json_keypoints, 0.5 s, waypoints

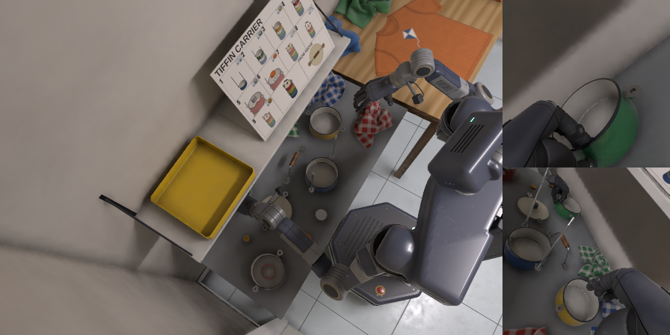R 346 -265 243, 0 0 -100, 76 65 0, 96, tips 15 -12 123, 21 106 124, 4 106 125, -13 107 122, -28 104 102. L 597 252 36, 23 1 -97, -97 -2 -23, 0, tips 13 -39 124, 24 -48 125, 7 -54 125, -10 -41 62, -21 -40 56. Base. Camera 207 446 1484, 29 -21 -93, -82 -55 -13
{"right": {"points": [345.4, -264.4, 363.0, 301.3, -302.3, 243.1, 389.9, -227.4, 242.9], "thumb": [14.9, -12.0, 123.1], "index": [21.1, 105.6, 124.2], "middle": [4.0, 106.3, 125.3], "ring": [-12.5, 106.7, 121.6], "little": [-28.1, 104.4, 102.2]}, "left": {"points": [569.7, 251.4, 153.1, 587.4, 252.2, 34.0, 606.9, 252.6, 38.6], "thumb": [12.6, -38.6, 123.6], "index": [24.4, -48.3, 125.1], "middle": [7.1, -54.3, 125.2], "ring": [-9.6, -40.5, 62.3], "little": [-20.8, -39.6, 56.3]}, "base": [0.0, 0.0, 0.000]}

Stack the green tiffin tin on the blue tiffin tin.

{"right": {"points": [345.4, -264.4, 363.0, 301.2, -302.4, 243.1, 389.9, -227.5, 242.9]}, "left": {"points": [569.6, 252.0, 165.0, 587.3, 252.4, 45.9, 606.7, 252.8, 50.5], "thumb": [23.0, -81.4, 97.7], "index": [17.0, -28.8, 115.1], "middle": [4.3, -31.5, 110.7], "ring": [-9.6, -40.4, 58.1], "little": [-20.9, -40.1, 53.3]}, "base": [-0.1, -0.1, 0.000]}
